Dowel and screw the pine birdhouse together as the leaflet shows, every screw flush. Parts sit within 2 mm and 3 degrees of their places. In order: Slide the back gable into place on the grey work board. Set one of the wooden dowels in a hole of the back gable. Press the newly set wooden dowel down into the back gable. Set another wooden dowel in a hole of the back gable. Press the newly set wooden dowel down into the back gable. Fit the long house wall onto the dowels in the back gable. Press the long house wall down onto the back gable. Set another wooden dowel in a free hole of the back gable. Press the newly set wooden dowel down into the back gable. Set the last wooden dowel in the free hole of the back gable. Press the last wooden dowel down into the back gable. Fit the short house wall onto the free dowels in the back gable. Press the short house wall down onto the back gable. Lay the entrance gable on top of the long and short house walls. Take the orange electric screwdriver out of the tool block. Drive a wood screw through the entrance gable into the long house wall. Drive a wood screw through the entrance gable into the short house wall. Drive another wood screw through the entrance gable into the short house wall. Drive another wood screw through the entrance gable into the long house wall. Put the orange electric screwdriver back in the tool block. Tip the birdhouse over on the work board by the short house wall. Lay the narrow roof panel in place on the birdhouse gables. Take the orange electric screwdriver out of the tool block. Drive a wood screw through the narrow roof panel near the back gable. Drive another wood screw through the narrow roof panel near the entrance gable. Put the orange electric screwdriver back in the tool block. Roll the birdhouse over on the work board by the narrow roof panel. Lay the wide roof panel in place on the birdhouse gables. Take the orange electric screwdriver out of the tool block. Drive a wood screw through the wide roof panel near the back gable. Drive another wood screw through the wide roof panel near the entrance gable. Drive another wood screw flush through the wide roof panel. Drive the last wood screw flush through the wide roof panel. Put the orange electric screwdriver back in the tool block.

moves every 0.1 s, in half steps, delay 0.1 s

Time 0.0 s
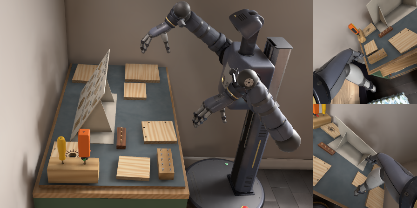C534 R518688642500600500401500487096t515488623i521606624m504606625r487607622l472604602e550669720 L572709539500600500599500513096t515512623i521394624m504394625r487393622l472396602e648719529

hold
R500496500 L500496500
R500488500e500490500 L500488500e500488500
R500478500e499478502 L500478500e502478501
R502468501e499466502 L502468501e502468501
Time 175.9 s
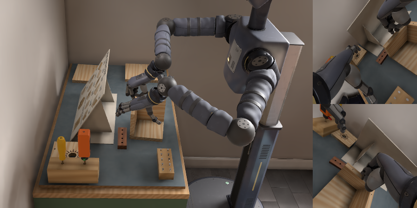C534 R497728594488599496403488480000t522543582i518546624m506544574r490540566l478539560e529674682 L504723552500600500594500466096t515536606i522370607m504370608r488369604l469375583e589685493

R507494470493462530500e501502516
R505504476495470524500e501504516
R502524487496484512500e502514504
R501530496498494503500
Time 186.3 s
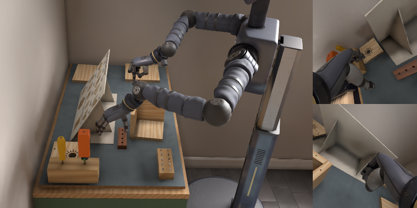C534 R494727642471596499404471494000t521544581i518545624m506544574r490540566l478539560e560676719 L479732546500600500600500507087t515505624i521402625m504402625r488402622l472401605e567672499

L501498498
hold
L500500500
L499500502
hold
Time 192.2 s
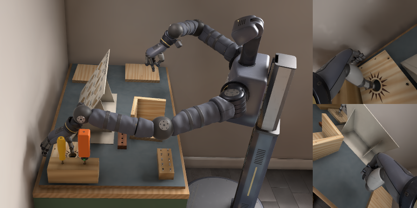C534 R517723661500600500405500469000t521544581i518545624m506544574r490540566l478539560e575695739 L424761541501600500600499506087t515505624i521402625m504402625r488402622l472401605e527723540

L500526500
L502524501
L502522501
L500512500
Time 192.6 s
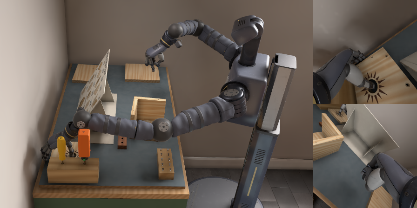C534 R517723661500600500405500469000t521544581i518545624m506544574r490540566l478539560e575695739 L424766541501600500600499506087t515505624i521402625m504402625r488402622l472401605e527725541

hold
hold
Lt500494500i500505500m500505500r500504500l500502501
hold
Li500505500m500505500r500504500l500502501
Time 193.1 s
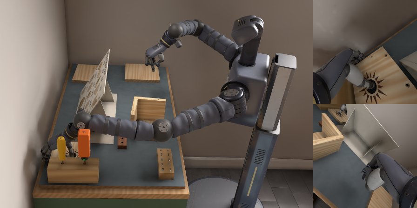C534 R517723661500600500405500469000t521544581i518545624m506544574r490540566l478539560e575695739 L423767541500600500600500506082t515502624i521405625m504403625r488404622l472402606e527726541

Lt500495500i500505500m500506500r500504500l500503501
Lt500495500i500505500r500504500l500503501
Lt500495500i500505500m500505500r500504500
Lt500501500i500505500m500505500r500505500l500506502
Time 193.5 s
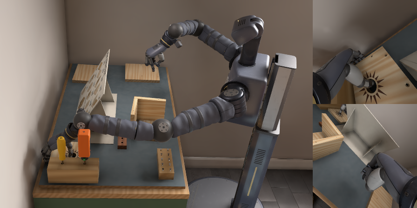C534 R517723661500600500405500469000t521544581i518545624m506544574r490540566l478539560e575695739 L423767541500600500600500506072t515496624i521411625m504408625r488408622l472406607e527726541

Lt500501500i501500500m500505500r500505500l500511502
Lm500505500r500505500
Li500499500m500505500r499500500l500507500
Li500501500m500500501l500502500
